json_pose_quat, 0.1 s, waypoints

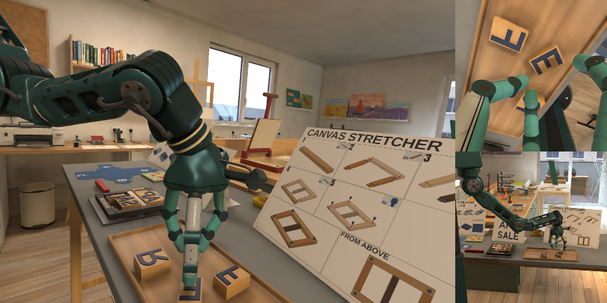R 606 -158 77, 0 0 -100, -84 -55 0, 47, tips 0 -12 152, 57 33 153, -15 9 154. Base. Camera 635 -498 271, 4 99 -14, 100 -3 7
{"arm": {"position": [0.606, -0.158, 0.077], "rotation": [0.000, 0.879, -0.476, 0.000], "gripper": 0.047, "thumb": [0.000, -0.012, 0.152], "index": [0.057, 0.033, 0.153], "middle": [-0.015, 0.009, 0.154]}, "base": [0.000, 0.000, 0.000]}

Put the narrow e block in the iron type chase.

{"arm": {"position": [0.606, -0.158, 0.075], "rotation": [0.000, 0.879, -0.477, 0.002], "gripper": 0.045, "index": [0.059, 0.034, 0.153], "middle": [-0.011, 0.006, 0.153]}, "base": [-0.001, 0.000, 0.000]}
